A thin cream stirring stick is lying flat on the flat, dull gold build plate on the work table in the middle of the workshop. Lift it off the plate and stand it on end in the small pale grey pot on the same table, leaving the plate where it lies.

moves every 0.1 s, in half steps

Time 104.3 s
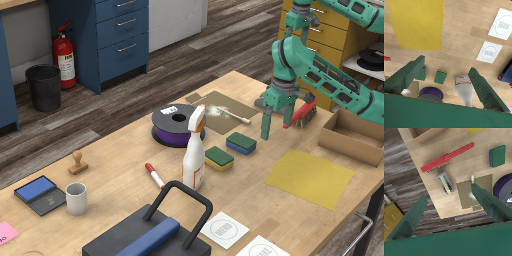C534 R604698683500600500432500426104e692659656 L575711570500600500432500426104e661684554

hold
B498502497
B494508490
B488515479
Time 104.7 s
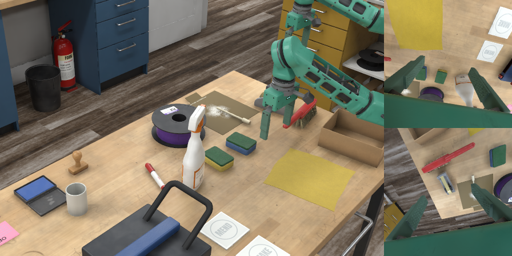C534 R606698682500600500431500428104e692659655 L575711570500600500431500428104e661684553

B482523469
B477531459
B473537450
B469543443
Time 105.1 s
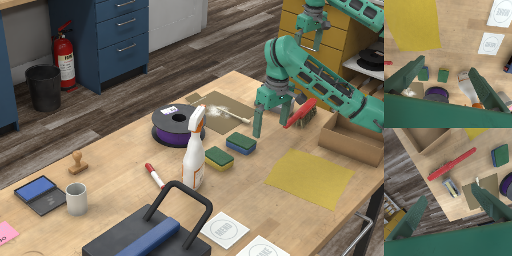C534 R616698678500600500422500438104e698659641 L570711571500600500422500438104e654684543

B466548437
B464552432
B462553429
B461555427
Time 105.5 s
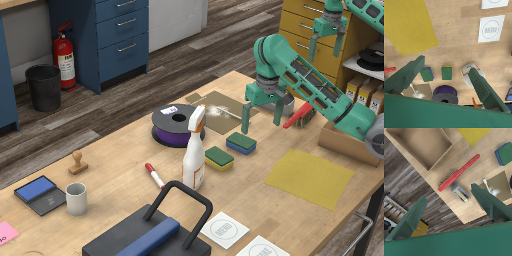C534 R631698668500600500410500455104e703659616 L564711574500600500410500456104e640684529

B461556426
B462555428
B463552431
B465550434
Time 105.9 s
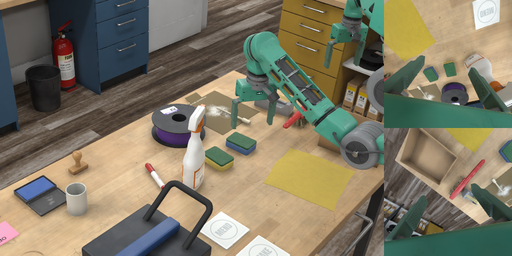C534 R643698655500600500403500476104e702659588 L557711577500600500403500476104e622684517

B468546440
B472540447
B476533455
B480526464
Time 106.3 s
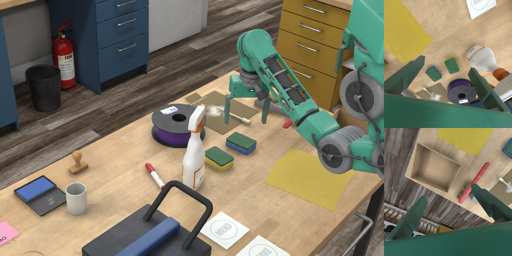C534 R650698645500600500400500491104e698659568 L553711581500600500400500491104e607684512

B485519474
B491511484
hold
hold
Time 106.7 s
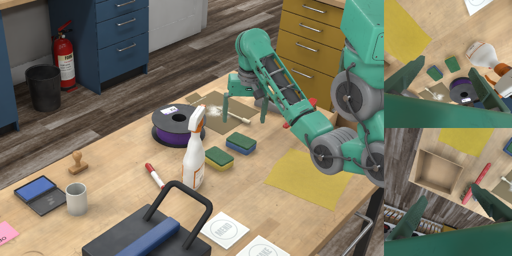C534 R652698642500600500400500495104e696659562 L552711582500600500400500495104e602684510

hold
hold
hold
hold
L505500519500502500460
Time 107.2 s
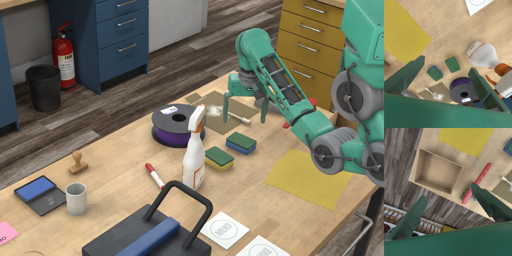C534 R652698642500600500400500495104e696659562 L552711582500600500400500495104e602684510

L511502540499506502460
L517506560499518504460
L519508567497526505500
L518510565498534507460
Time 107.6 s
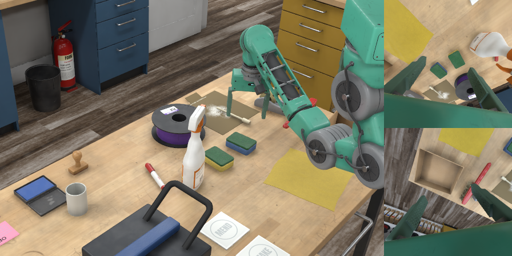C534 R652698642500600500400500495104e696659562 L555713592498600499400498505093e600684516

L515510560498538507460
L515512552496540507460
L513512548496538509500
L513512548498538509500
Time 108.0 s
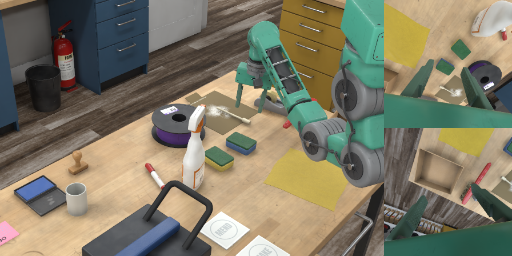C534 R652698642500600500400500495104e696659562 L558715603492600497405493531058e598685524

L513514548498538507500
L513514548496538507500
L513516548496538509500
L513518548498540509500
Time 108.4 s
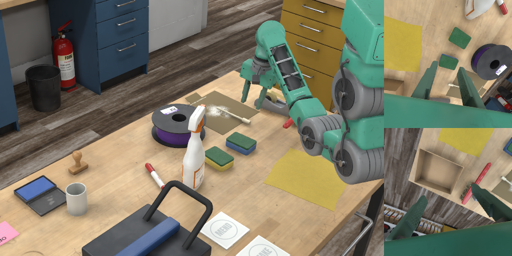C534 R652698642500600500400500495104e696659562 L561718613486599497417489555045e598685529

L513518548498540507500
L512518549496538507500
L512518549496538509500e505496526
L513520548498540509500e506498523
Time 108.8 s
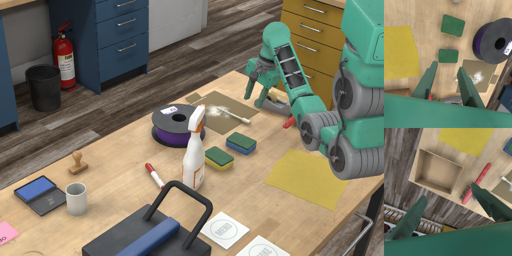C534 R652698642500600500400500495104e696659562 L563721622480598499436487576045e599685535

L513520546498540507500e505498519
L513524546496538507500
L511522547496538509500
L513524546498538509500
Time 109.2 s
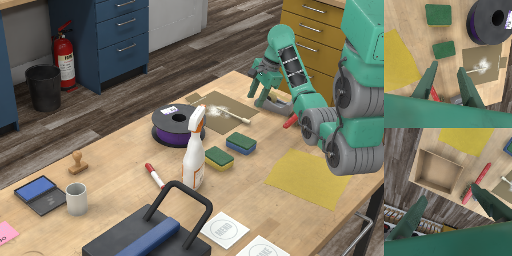C534 R652698642500600500400500495104e696659562 L566726632475597503459487590045e600685539

L512524544498540507500
L512524544498540507500
L510524545496538509500
L510526543496538509500
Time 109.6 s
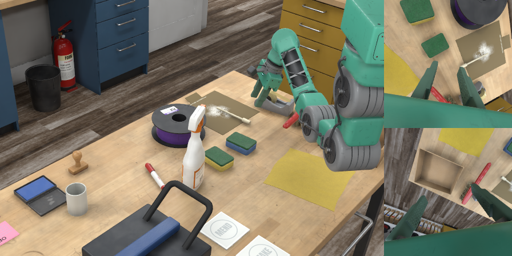C534 R652698642500600500400500495104e696659562 L568731641471595508486488598045e601686543

L510526543498538507500
L509526539498540507500
L506526538498540509500
L506526538496540509500
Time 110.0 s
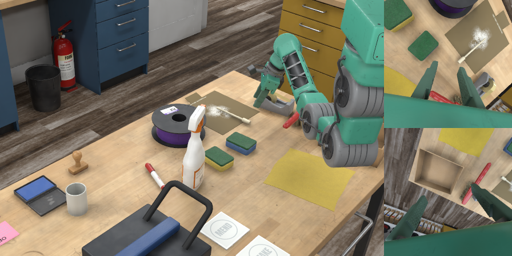C534 R652698642500600500400500495104e696659562 L570736649469594514513490599045e602686547

L506528536496538507500
L506526536498538507500
L505528534498538509500
L505532532496538509500
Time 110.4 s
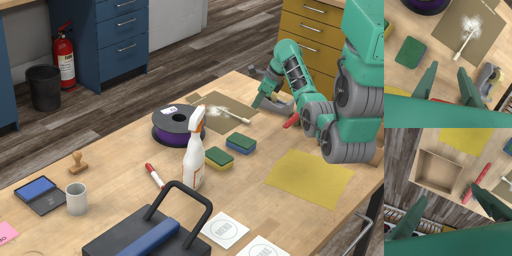C534 R652698642500600500400500495104e696659562 L571741656468593520539494592045e602686549

L503532532496538507500
L499538534498536507500
L498540532498532507500
L494544524499524504500
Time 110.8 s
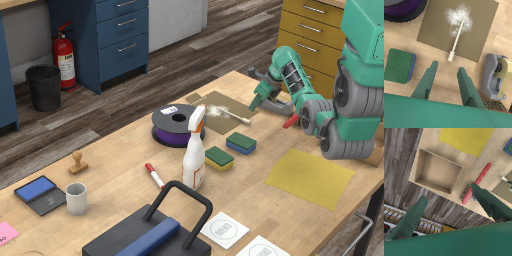C534 R652698642500600500400500495104e696659562 L571749662469592525561499579045e602686553

L493538521499514502500
L493526510500506500500
hold
hold
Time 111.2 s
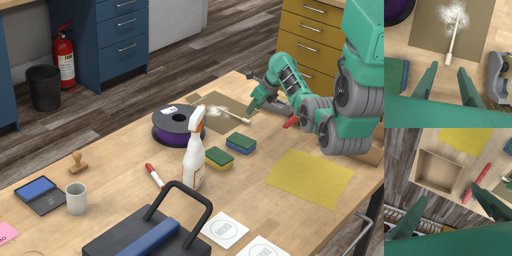C534 R652698642500600500400500495104e696659562 L570754665470592527566500575045e601686555

hold
hold
L496522507
L489544513501500502487
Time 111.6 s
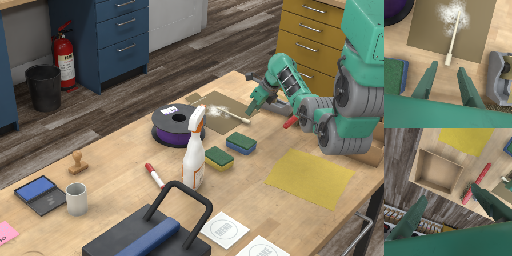C534 R652698642500600500400500495104e696659562 L570757666470591527566500575045e601686555

L484560517
L482560517
L483552515
L487538512
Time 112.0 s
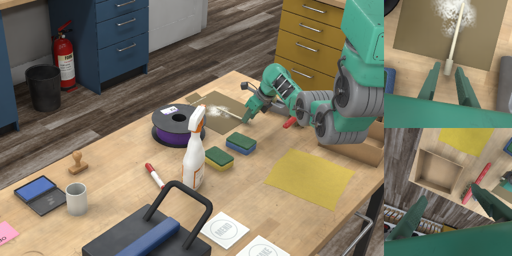C534 R652698642500600500400500495104e696659562 L567767669469591527566501575034e599685561

L492524508
L495518505500502500477
L497510503
L497504503
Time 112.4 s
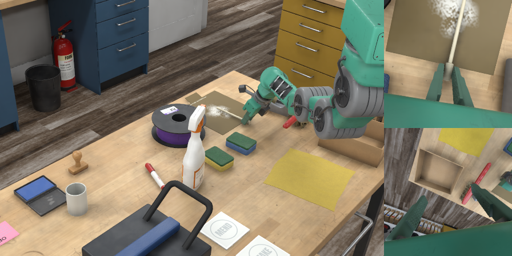C534 R652698642500600500400500495104e696659562 L565771670469591527566500575016e598683564

L499500502
hold
hold
hold
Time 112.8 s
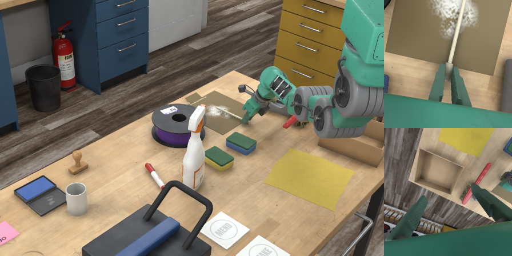C534 R652698642500600500400500495104e696659562 L565771670469591527566500575014e598683564

L499484498
L497466497
L492444492
L484430486
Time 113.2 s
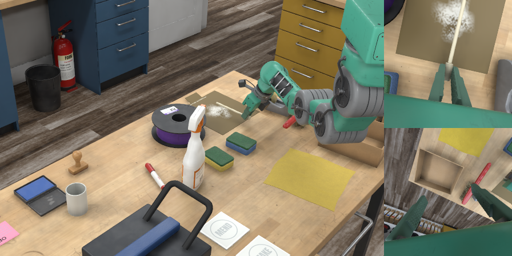C534 R652698642500600500400500495104e696659562 L564763669469591527567500575014e598684562

L472416473494506500500
L460412461488514501500
L446414449482520501500
L442424440478526502500
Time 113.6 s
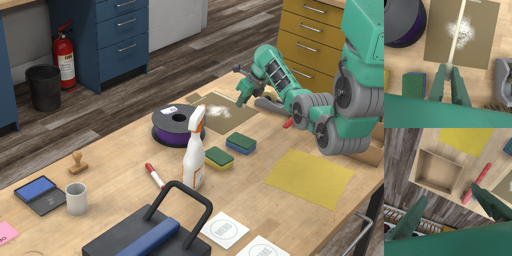C534 R652698642500600500400500495104e696659562 L556746661471593523574506567014e596684555

L437434437474530503500
L437442437472532504500
L434450433472532504500
L431452430472532504500
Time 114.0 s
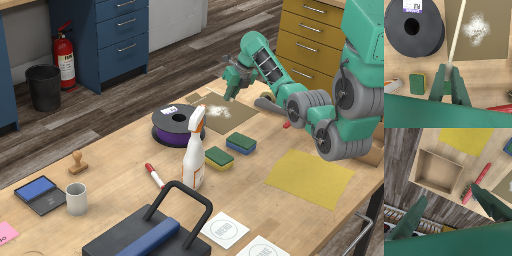C534 R652698642500600500400500495104e696659562 L543735648473595512586518548014e592680551

L427456425471530502500
L423458424471530502500
L418460421474532503500
L415464418474532503500
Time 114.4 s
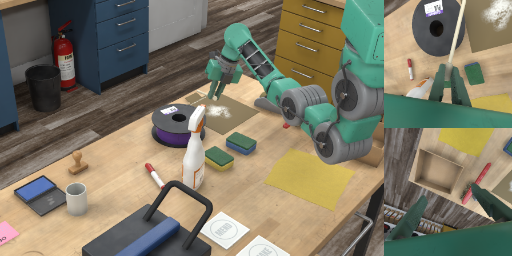C534 R652698642500600500400500495104e696659562 L528726633472596501593527524014e587675548

L414466416474530503500
L412468417474530503500
L415470418474530503500
L414474416474530503500
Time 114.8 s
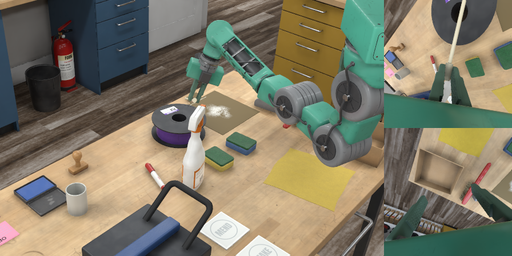C534 R652698642500600500400500495104e696659562 L511720617470595490595530499014e582671544

L412474417476528503500
Re500498500 L410476417476528503500e474498482
L410476417476528505500e472506483
L412480417476528505500e474502482
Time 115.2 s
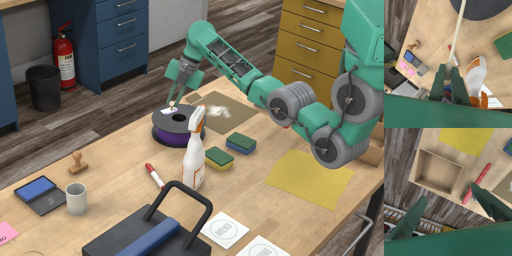C534 R652698642500600500400500495104e696659562 L493716600465592482592530476014e576670541

L410480417476528503500e474492480
L410482417476528503500e474492480
L410486417476528503500
L410486415476528505500
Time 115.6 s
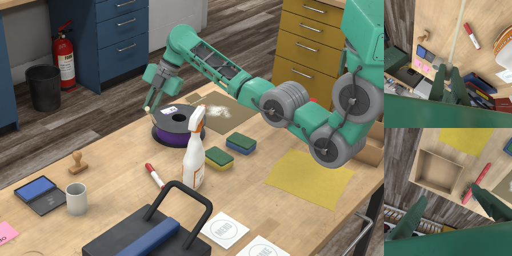C534 R652698642500600500400500495104e696658562 L475712584460588474585526454014e571668537

L408488416478528504500
L408490416478530502500
L410492417476530503500
L411490419476530505500
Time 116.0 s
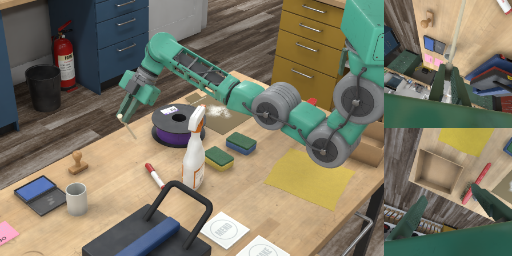C534 R652698642500600500400500495104e696659562 L457710567452582470573518434014e565667533

L411494419476528505500
L409496420476528505500
L409498422478528504500
L409500422480526503500
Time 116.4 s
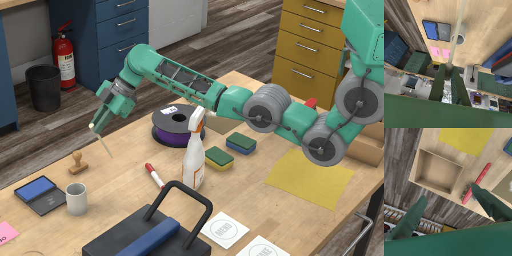C534 R652698642500600500400500495104e696659562 L439710551445576467559508419014e559667529

L412504423482522503500
L414506424486518502500
L425508434490512503500
L436508443494508502500
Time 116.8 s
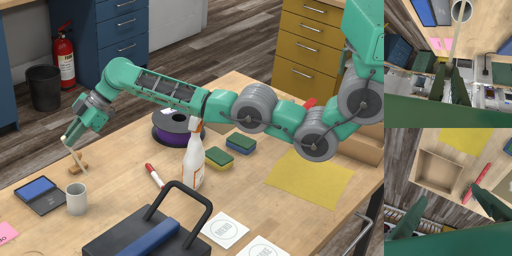C534 R652698642500600500400500495104e696659562 L423711536440573466550500413014e550665525

L451508458
L464506468
L481504483
hold
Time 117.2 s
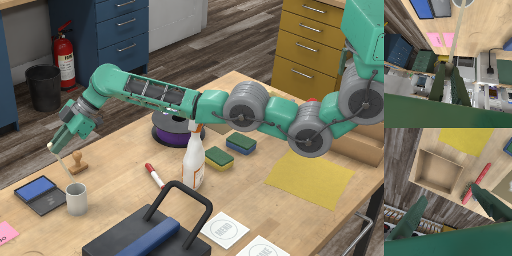C534 R652698642500600500400500495104e696659562 L417712530440572466549500413014e545662523

hold
hold
hold
Re500498500 L500520506499502502500e502520501
L501544510
